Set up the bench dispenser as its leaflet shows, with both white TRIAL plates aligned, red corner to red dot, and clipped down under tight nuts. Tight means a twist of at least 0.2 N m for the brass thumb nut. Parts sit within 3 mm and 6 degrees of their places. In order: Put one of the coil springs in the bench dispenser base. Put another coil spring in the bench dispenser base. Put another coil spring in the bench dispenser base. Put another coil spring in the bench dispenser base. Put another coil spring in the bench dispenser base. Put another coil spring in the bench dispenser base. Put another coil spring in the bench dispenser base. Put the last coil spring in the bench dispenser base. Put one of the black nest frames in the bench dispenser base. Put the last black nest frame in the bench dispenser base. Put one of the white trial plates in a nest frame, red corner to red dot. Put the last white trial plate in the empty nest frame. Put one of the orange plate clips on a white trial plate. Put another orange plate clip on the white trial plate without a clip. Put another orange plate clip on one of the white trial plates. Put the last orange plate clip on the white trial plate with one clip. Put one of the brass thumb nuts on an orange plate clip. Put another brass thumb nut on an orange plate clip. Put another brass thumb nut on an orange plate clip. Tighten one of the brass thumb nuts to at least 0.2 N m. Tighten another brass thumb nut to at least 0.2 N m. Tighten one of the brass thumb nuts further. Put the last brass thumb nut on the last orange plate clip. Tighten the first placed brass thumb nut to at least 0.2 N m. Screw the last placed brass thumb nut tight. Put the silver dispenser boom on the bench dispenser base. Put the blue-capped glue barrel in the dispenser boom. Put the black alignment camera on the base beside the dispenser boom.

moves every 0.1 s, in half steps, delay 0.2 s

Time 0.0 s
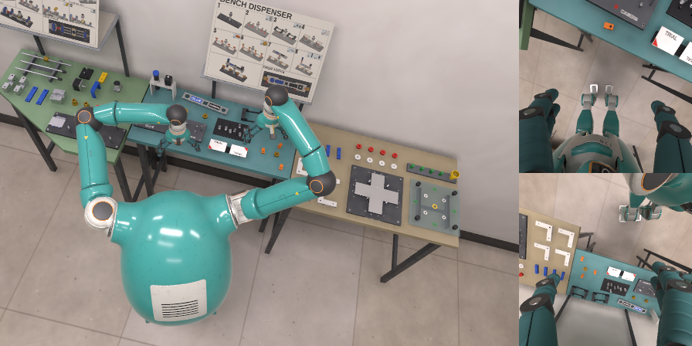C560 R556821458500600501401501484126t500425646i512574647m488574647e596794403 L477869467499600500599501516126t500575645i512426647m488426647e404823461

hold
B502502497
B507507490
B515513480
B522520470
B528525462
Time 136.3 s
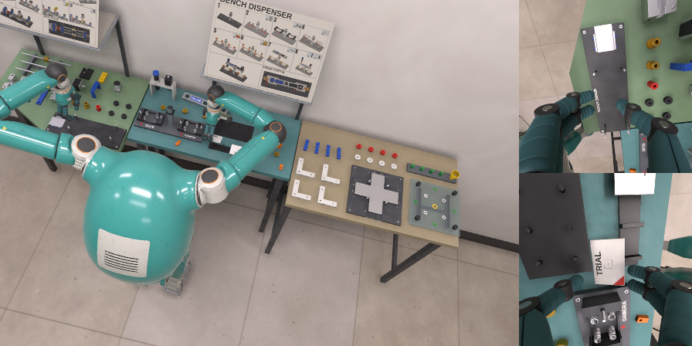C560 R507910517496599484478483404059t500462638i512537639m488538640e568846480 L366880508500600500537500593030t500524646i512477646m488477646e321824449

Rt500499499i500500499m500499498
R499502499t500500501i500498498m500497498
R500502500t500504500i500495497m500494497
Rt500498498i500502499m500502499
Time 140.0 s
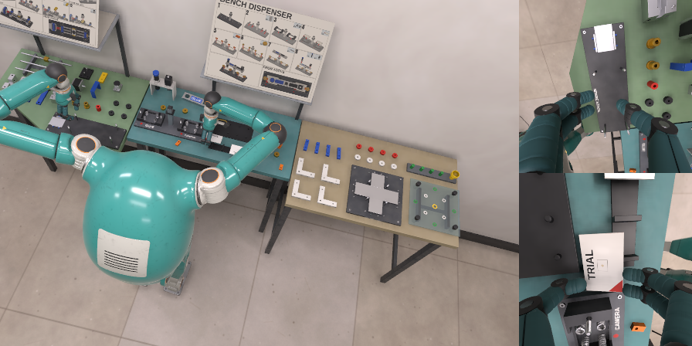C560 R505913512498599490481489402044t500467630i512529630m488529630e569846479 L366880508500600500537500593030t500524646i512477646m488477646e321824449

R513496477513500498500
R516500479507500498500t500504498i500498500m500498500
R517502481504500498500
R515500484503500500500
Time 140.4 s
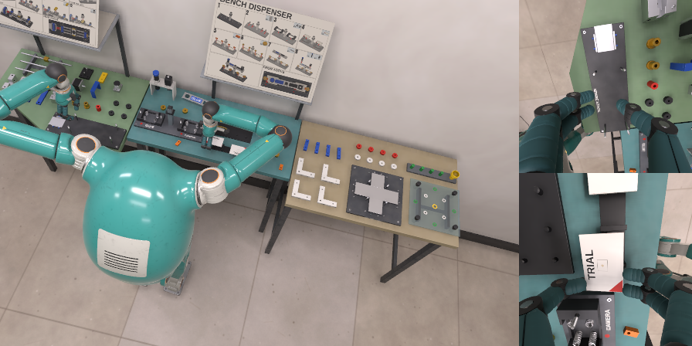C560 R507911508501600505480505402044t500467630i512529630m488529630e574844474 L366880508500600500537500593030t500524646i512477646m488477646e321824449

R511500488
R507502493500500500500
hold
R501500499
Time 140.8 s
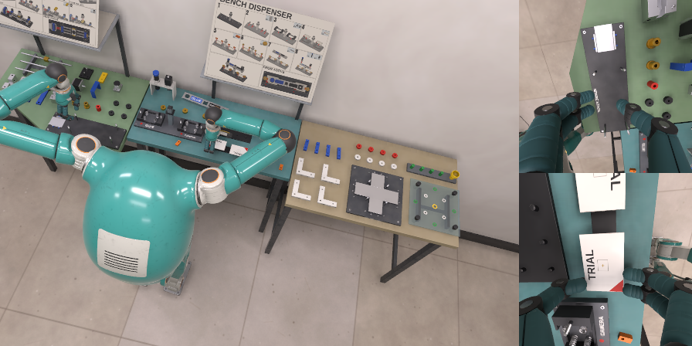C560 R510911504501600508480508402044t500468630i512529631m488529631e577843470 L366880508500600500537500593030t500524646i512477646m488477646e321824449

hold
R500500500501500499500
R500500500
hold
hold
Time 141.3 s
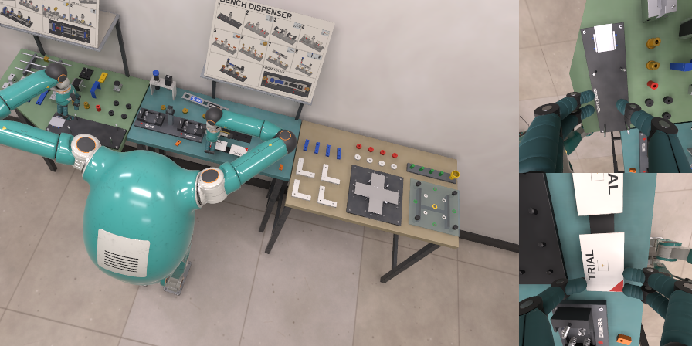C560 R510912504502600508480508402044t500468630i512529631m488529631e577843469 L366880508500600500537500593030t500524646i512477646m488477646e321824449

R500506500503500500500
R500512500506500500500
R500512500
R501508501t500503499i500498500
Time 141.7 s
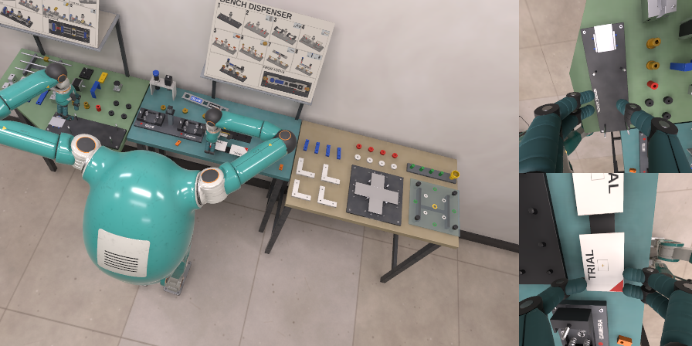C560 R510912504502599510480510402044t500468630i512529631m488529631e577844469 L366880508500600500537500593030t500524646i512477646m488477646e321824449

Rt500501500i500499500m500499500
R500502500t500499501i500501500m500501500
Rt500498503i500502500m500502500
Rt500496506i500504502m500504502
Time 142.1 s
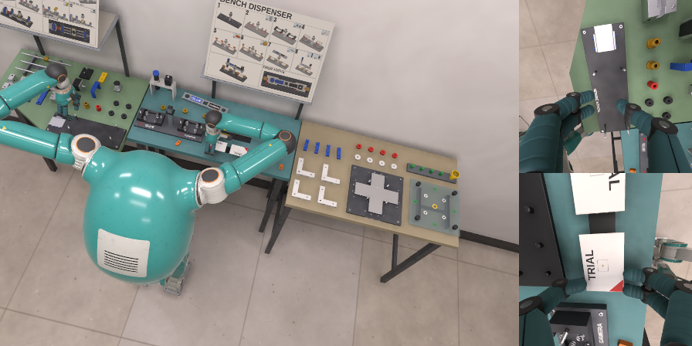C560 R510914504502599511481511403045t500467630i512529631m488529631e577845469 L366880508500600500537500593030t500524646i512477646m488477646e321824449

Ri500504503m500504503
hold
Ri500503503m500503503
Rt500500499m500502503
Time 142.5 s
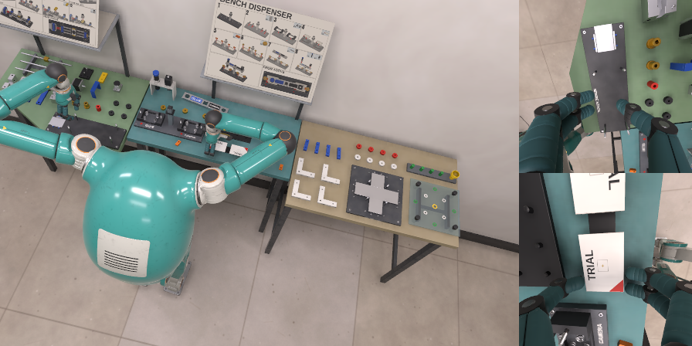C560 R510914504502599511481511403053t500463636i512534633m488534633e577845469 L366880508500600500537500593030t500524646i512477646m488477646e321824449

hold
R500498500
R500486500
R500476500t500499500i500500501
R507474498496500502500
R514476499490500502500t500499501i500501501m500501501e509478487
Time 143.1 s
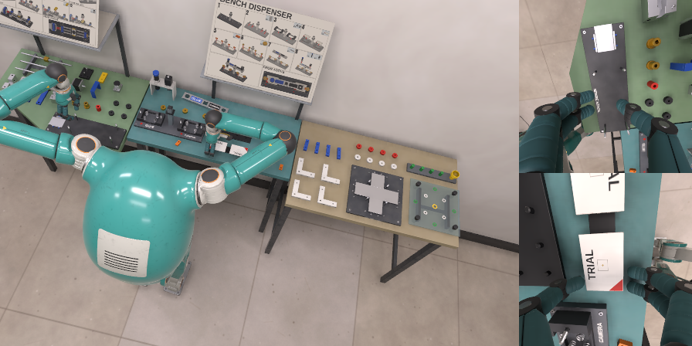C560 R510912504502599511480511403055t500463635i512536636m488536636e577843469 L366880508500600500537500593030t500524646i512477646m488477646e321824449

R520482499487500502500i500501501
R521488497485500502500
R517494496487500502500
R511498499493502502500
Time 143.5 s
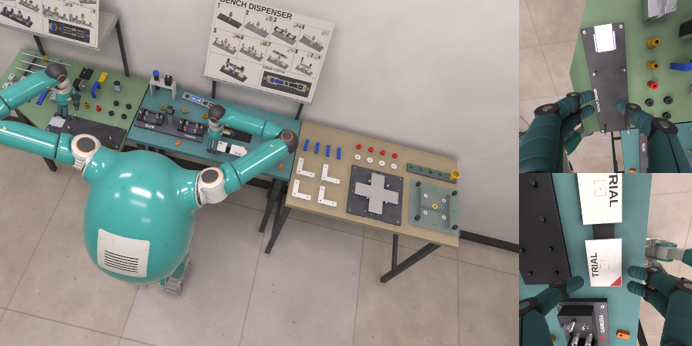C560 R513908503501600505480505402057t500462636i512537637m488537637e579840467 L366880508500600500537500593030t500524646i512477646m488477646e321824449

R506498500
hold
R501500499
hold
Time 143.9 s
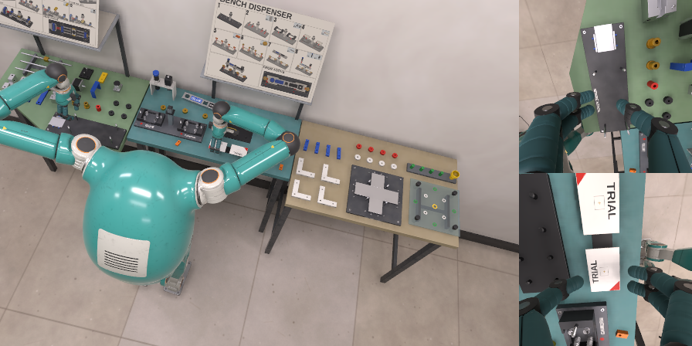C560 R516907503499600499479499402058t500462636i512537637m488537637e580840465 L366880508500600500537500593030t500524646i512477646m488477646e321824449

hold
hold
R500508500500498500500
R501516501
R501524501500498500500
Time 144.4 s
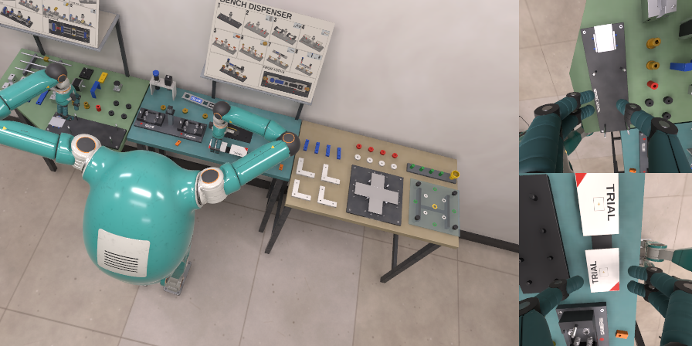C560 R516907503499600499480499402058t500462636i512537637m488537637e580840465 L366880508500600500537500593030t500524646i512477646m488477646e321824449

R501528501
R500522500
R500514500t500502498i500495494m500496494
Rt500506494m500495494
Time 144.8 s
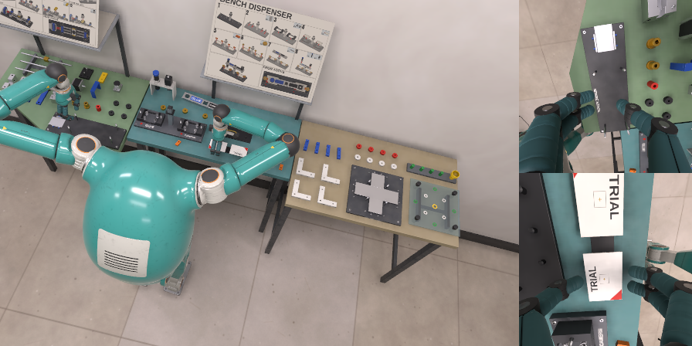C560 R516912503499600499481498402058t500462636i512537637m488537637e580842465 L366880508500600500537500593030t500524646i512477646m488477646e321824449

R500502500t500505494i500495495m500495495
Ri500496498m500495498
Ri500496499m500496499
Rt500501500m500496500
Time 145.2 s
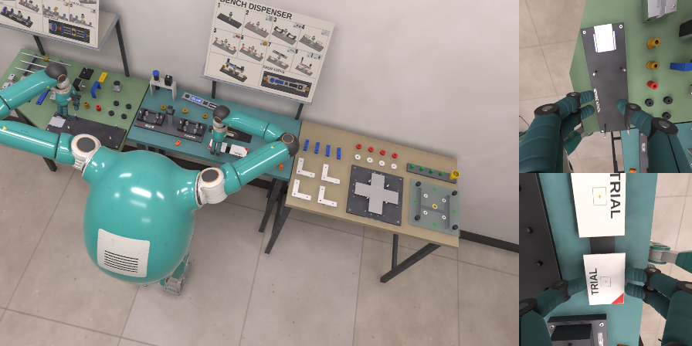C560 R516913503499600499481499402047t500467630i512532631m488532631e580843466 L366880508500600500537500593030t500524646i512477646m488477646e321824449

Rt500501501i500495500m500495500
Rt500499502i500499500m500499500
Rt500502501i500498499m500498499
Rt500503500
R500500500t500504498i500498499m500497499
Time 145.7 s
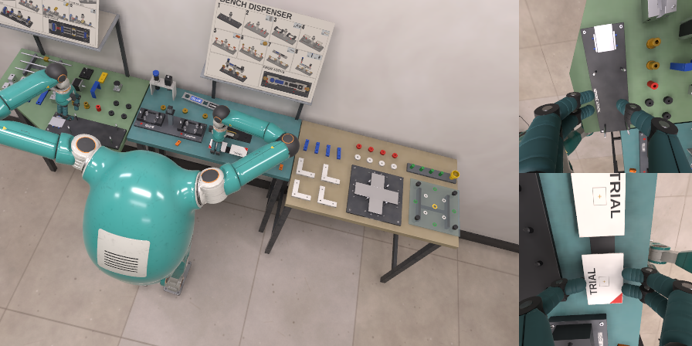C560 R516913503499600499481499402044t500467631i512528630m488528631e580843466 L366880508500600500537500593030t500524646i512477646m488477646e321824449

R499492501
R495480503
R475468513500498500500
R454460528500496500500t500504498i500496499m500496499
R429458544500496500500e446486564
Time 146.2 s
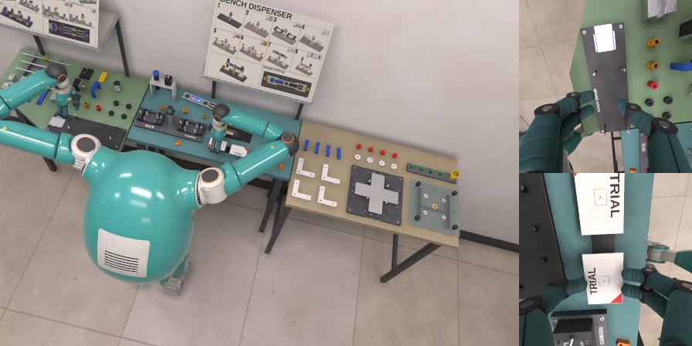C560 R514909504499600499481499402042t500468630i512528630m488527631e578842468 L366880508500600500537500593030t500524646i512477646m488477646e321824449

R414458558500496500500e428486575
R412470561e418492574
R419488559500500500500
R436512545500504500500
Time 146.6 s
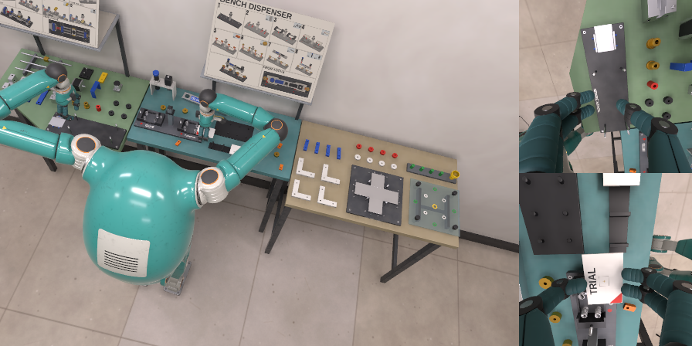C560 R499901514499600499484499401042t500468629i512527630m488527631e568840479 L366880508500600500537500593030t500524646i512477646m488477646e321824449

R455528527503506500500
R474530512
R486522504501502501500
R493512502
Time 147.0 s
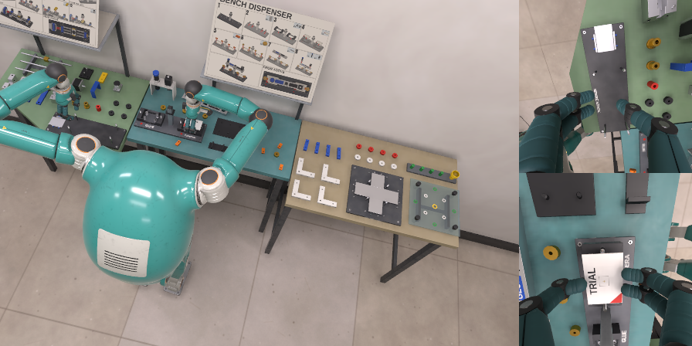C560 R486905523500600499481499402042t500468629i512527630m488527631e554842490 L366880508500600500537500593030t500524646i512477646m488477646e321824449

R499508501500502500500
hold
R500502500
hold
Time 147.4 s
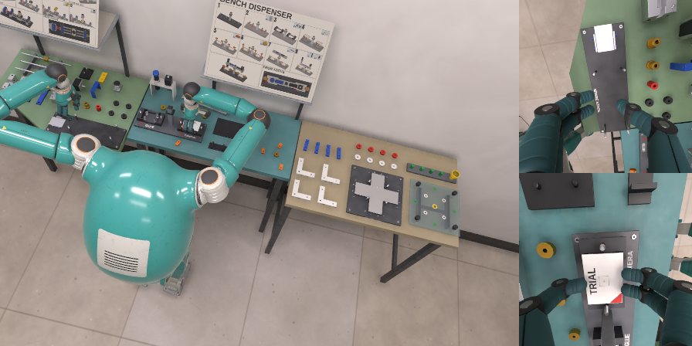C560 R485907523499600499480499402042t500468629i512527630m488527631e552844491 L366880508500600500537500593030t500524646i512477646m488477646e321824449

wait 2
R499502499
R497504497497498500500
R499506499
R500506500
R500504500
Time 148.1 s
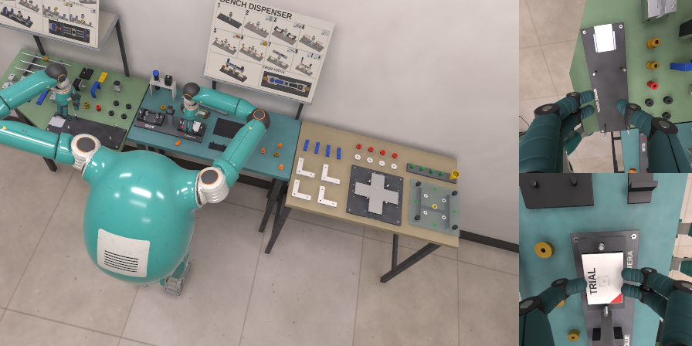C560 R485908523499600498481498402042t500468629i512527630m488527631e552844491 L366880508500600500537500593030t500524646i512477646m488477646e321824449

R500504500
hold
Ri500497500
hold
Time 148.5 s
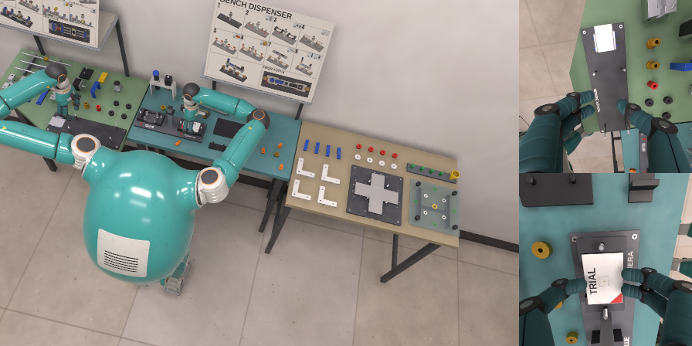C560 R485909523499600498481498402042t500468629i512527630m488527631e552845492 L366880508500600500537500593030t500524646i512477646m488477646e321824449

hold
R501502501
hold
R500502503
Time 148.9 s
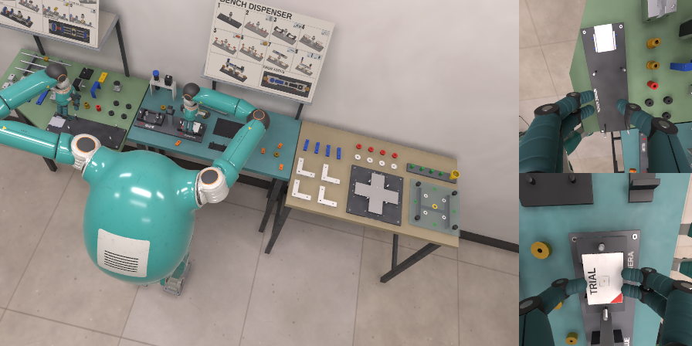C560 R485909523499600498481498402042t500468629i512527631m488527631e552845492 L366880508500600500537500593030t500524646i512477646m488477646e321824449

R497502503
R497502500
R499502499
R497502497
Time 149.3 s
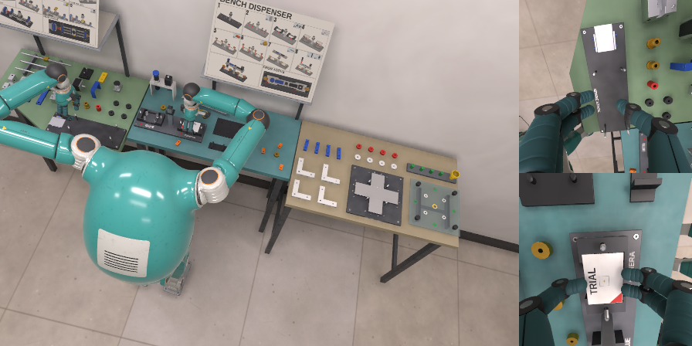C560 R485909523499600498481498402042t500468629i512528631m488527631e552845492 L366880508500600500537500593030t500524646i512477646m488477646e321824449

R498502496
R500502497
R503502497
hold
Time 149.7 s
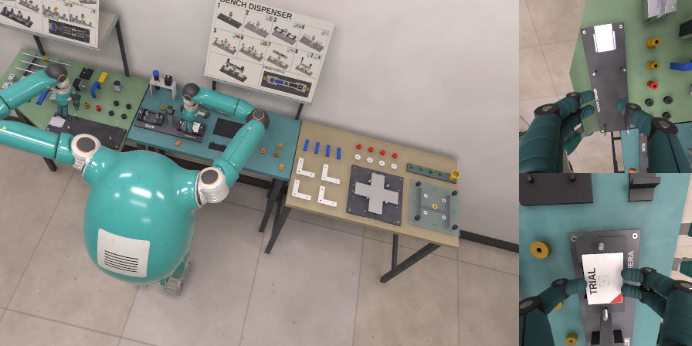C560 R484909523499600498481498402042t500468629i512527631m488527631e552845492 L366880508500600500537500593030t500524646i512477646m488477646e321824449

R503502500
R503502503
hold
R499502501
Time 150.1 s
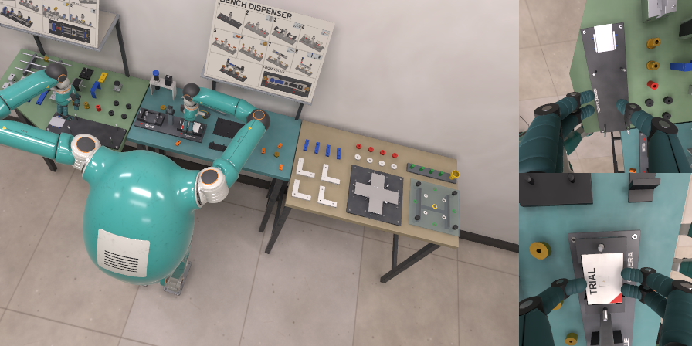C560 R485909523499600498481497402042t500468629i512527631m488527631e552845492 L366880508500600500537500593030t500524646i512477646m488477646e321824449

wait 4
Rt500502500i500498500m500498500
Rt500501500i500499500m500499500
Rt500498500i500502500m500502500
Rt500497500i500503500m500503500
Rt500495502i500505500m500505500
Rt500494505i500507504m500507504
Rt500498504
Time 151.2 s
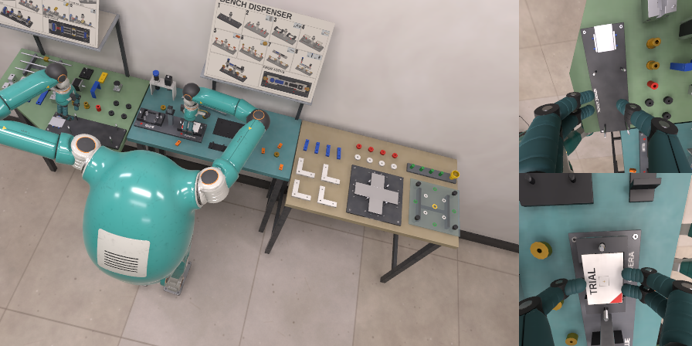C560 R485909523499600498481498402045t500467629i512528631m488528631e552845492 L366880508500600500537500593030t500524646i512477646m488477646e321824449

hold
hold
Rt500501500
R500492500t500501500
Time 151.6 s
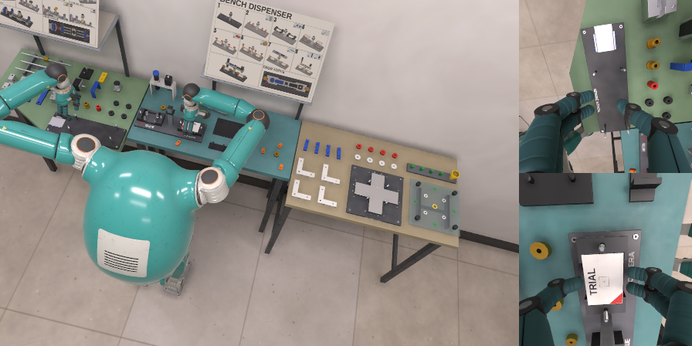C560 R485910523499600498481498402056t500462634i512535635m488535635e552845492 L366880508500600500537500593030t500524646i512477646m488477646e321824449

R500478500
R510470495
R525472487
R554480475t500499501i500500501m500500501
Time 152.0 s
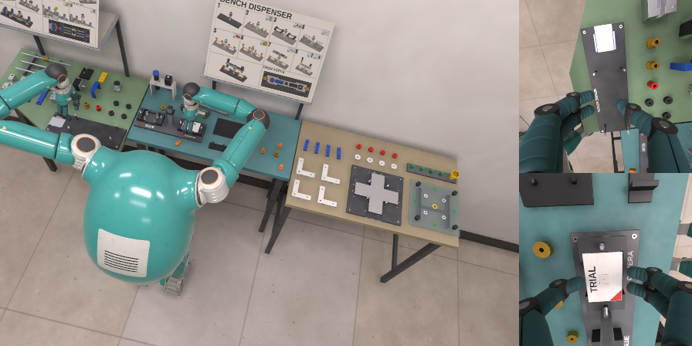C560 R485907523499600498481498402054t500464634i512535635m488535635e552844492 L366880508500600500537500593030t500524646i512477646m488477646e321824449

R587492462
R609502452500500500500i500501501m500501501
R616508448e595486408
R617512449500500500500t500499501i500501501m500501501e589484397
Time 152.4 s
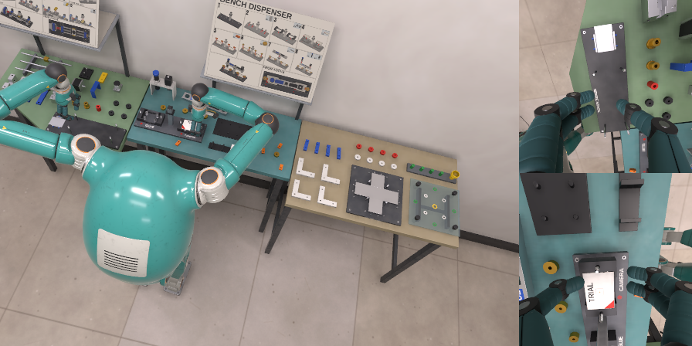C560 R496903518499600498481498402055t500463634i512536635m488536635e563841484 L366880508500600500537500593030t500524646i512477646m488477646e321824449

R616512448e577484392
R605510451500500500500
R587510462
R565508472
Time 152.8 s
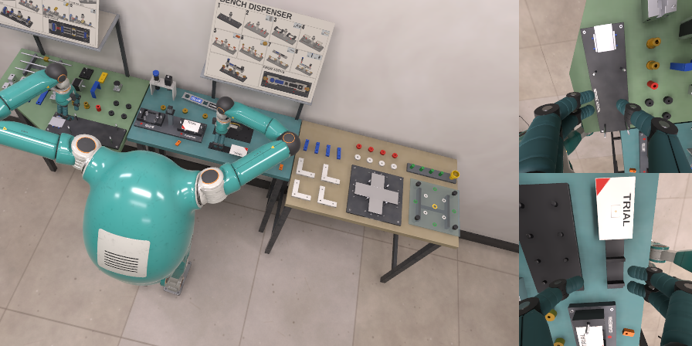C560 R522905506499600499481499402057t500462636i512537636m488537636e582839461 L366880508500600500537500593030t500524646i512477646m488477646e321824449

R543504482
R525504490
R512502495
R507500498
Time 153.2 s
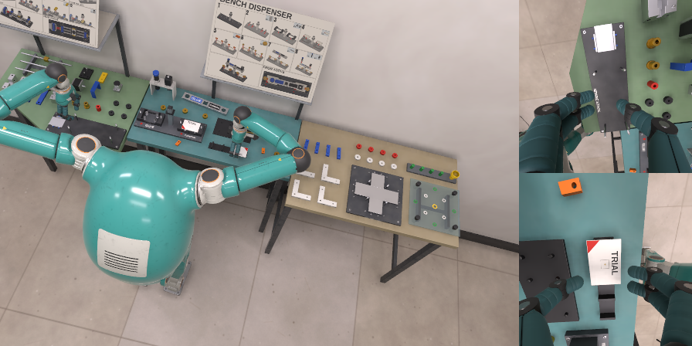C560 R537907499499600499481499402058t500462636i512537637m488537637e588836446 L366880508500600500537500593030t500524646i512477646m488477646e321824449

R504500498
hold
hold
hold
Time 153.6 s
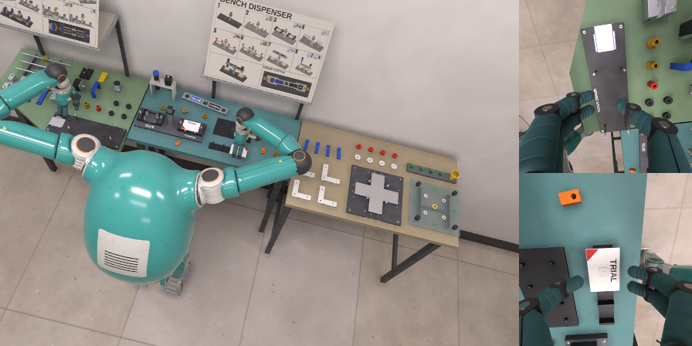C560 R539907498499600499481499402058t500462636i512537637m488537637e589836444 L366880508500600500537500593030t500524646i512477646m488477646e321824449

hold
R500508500501502499500
R500518500
R500524500500502500500
R499526501
R500522503
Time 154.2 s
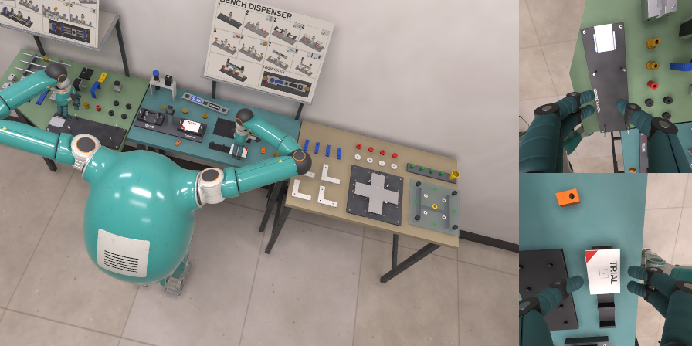C560 R539909498500600499480499402058t500462636i512537637m488537637e589837444 L366880508500600500537500593030t500524646i512477646m488477646e321824449

R501516501t500503498i500495495m500495495
Rt500506494i500495494m500495494
Ri500495495m500495495
R500500500i500496498m500496498
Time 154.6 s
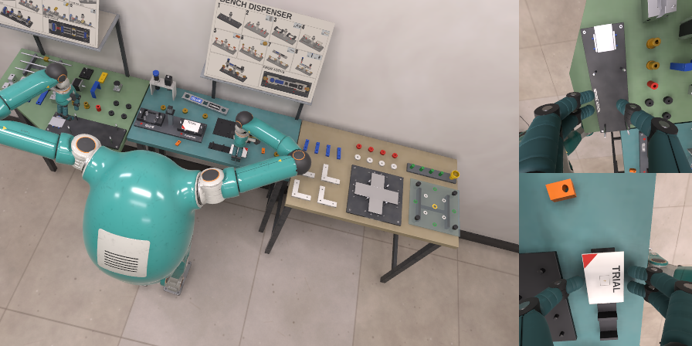C560 R539914498499600499480499402056t500463635i512536636m488536636e589839445 L366880508500600500537500593030t500524646i512477646m488477646e321824449

Rt500499501i500496499m500496499
Rt500496504i500499500m500499500
Rt500500503i500499499m500499499
Rt500503501i500498499m500498499
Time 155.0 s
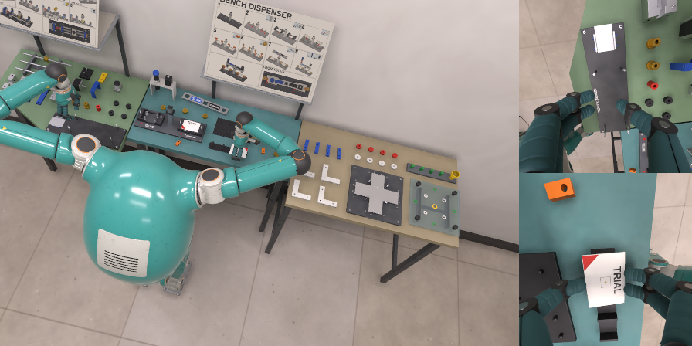C560 R539914498500600499479499402046t500467630i512530631m488530631e589839445 L366880508500600500537500593030t500524646i512477646m488477646e321824449

R500498500
R499488501500498500500t500504497i500496499m500496499
R493478505500494500500t500504497
R477478523500478500500
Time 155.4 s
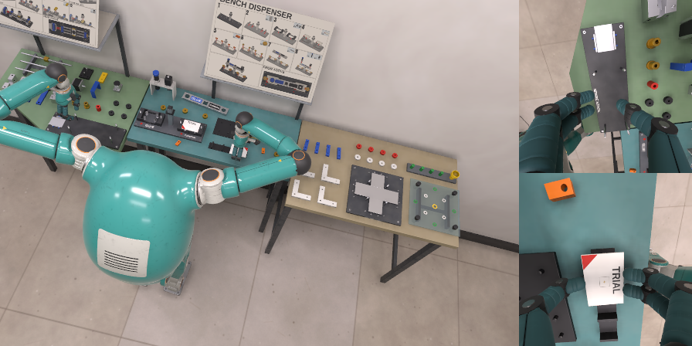C560 R539914498500600499479499402046t500466633i512529630m488529630e589839445 L366880508500600500537500593030t500524646i512477646m488477646e321824449

R456482544500458500500
R435486565500438500500e461510589
R421488580503424500500i500496499m500496499
R416490583503418500500
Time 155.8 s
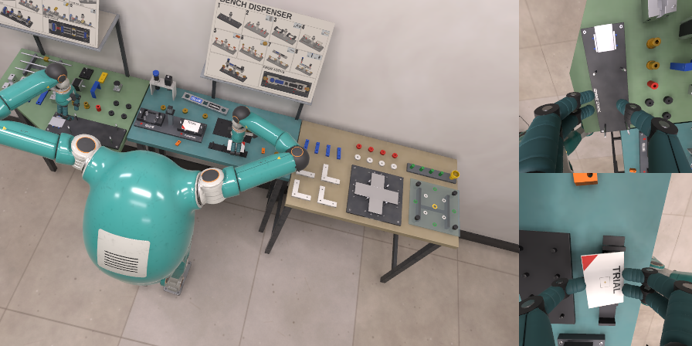C560 R534909503500600499497499400044t500467631i512528630m488528630e587839452 L366880508500600500537500593030t500524646i512477646m488477646e321824449

R411492582501416501500
R408490579501416501500
R405490577503414500500
R401494570503416500500e408504574
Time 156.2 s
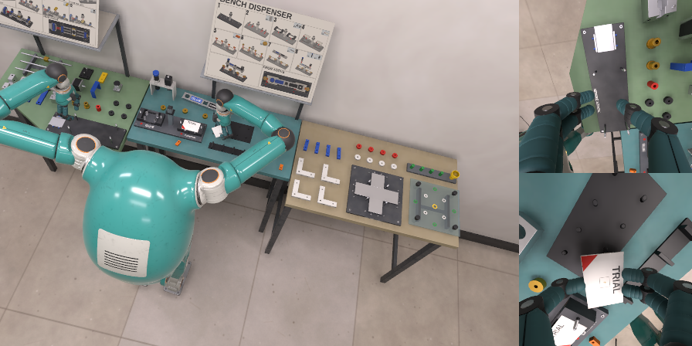C560 R514907524500600499561499421043t500467631i512528630m488528630e569844479 L366880508500600500537500593030t500524646i512477646m488477646e321824449

R395498562503418500500e402502565
R388500554503418500500e396504557
R384502544503420500500
R381500531501420501500
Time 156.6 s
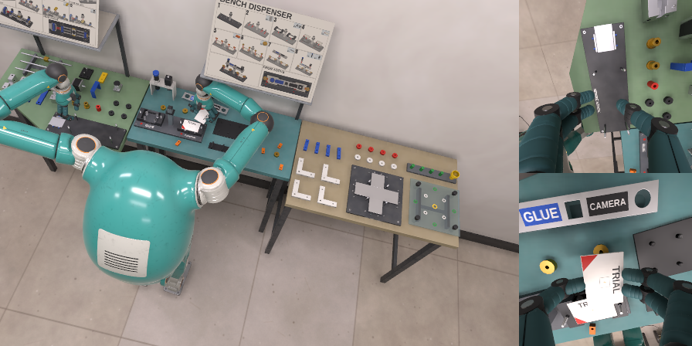C560 R494906537501600500594499466043t500467631i512528630m488528630e552845491 L366880508500600500537500593030t500524646i512477646m488477646e321824449

R384494520501414501500
R387484501504410501500
R393480482503406500500
R406482465503406500500
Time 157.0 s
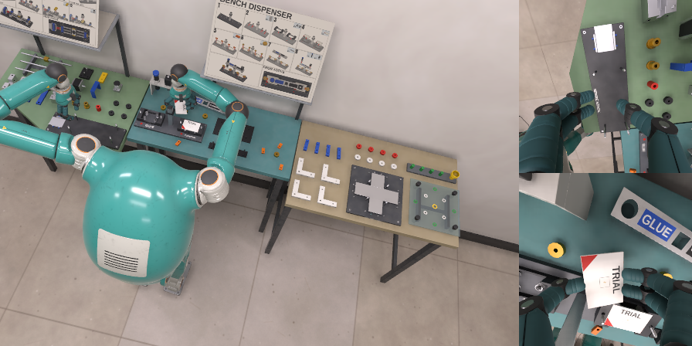C560 R468905545501600500596499528043t500467631i512528630m488528630e528846500 L366880508500600500537500593030t500524646i512477646m488477646e321824449

R419492452503410500500
R439508457501424499500
R458524469500440500500
R476526482499458501500
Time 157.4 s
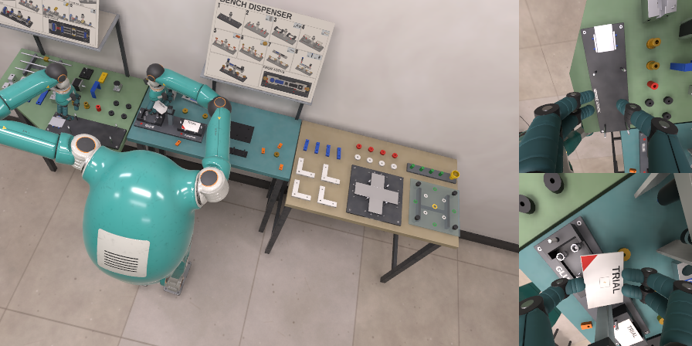C560 R447902538501600503555497583043t500467631i512528630m488528630e512844502 L366880508500600500537500593030t500524646i512477646m488477646e321824449

R490520491500476500500
R496512496500488500500
R497508497500494500500
hold
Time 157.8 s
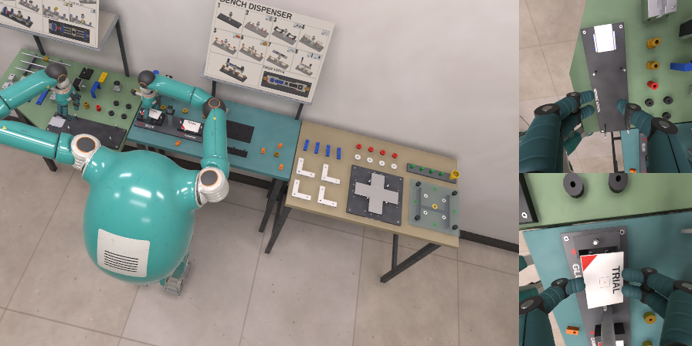C560 R441907534501600503524497597043t500467631i512528630m488528630e508847502 L366880508500600500537500593030t500524646i512477646m488477646e321824449

R500502500500498500500
hold
hold
hold
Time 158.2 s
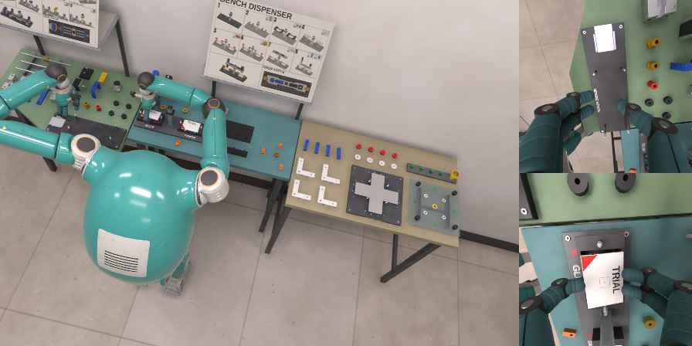C560 R440908533501600503521497598043t500467631i512528630m488528630e508847502 L366880508500600500537500593030t500524646i512477646m488477646e321824449

R499502499510500498500
R497504497521498494500
R497502497522498496500
R499502499515500498500
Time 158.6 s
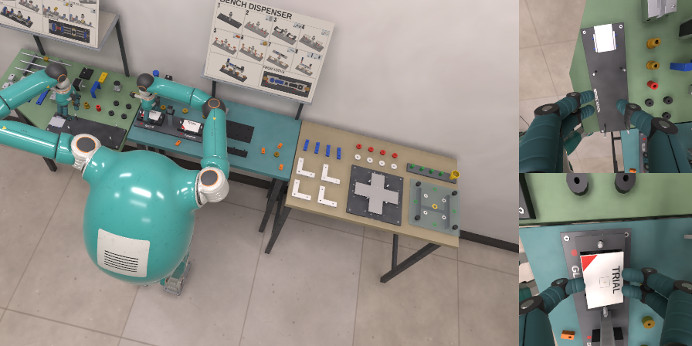C560 R440908533502600508520492598043t500467631i512528630m488528630e508847502 L366880508500600500537500593030t500524646i512477646m488477646e321824449

R500502500508500499500
R500502500504500498500
hold
hold
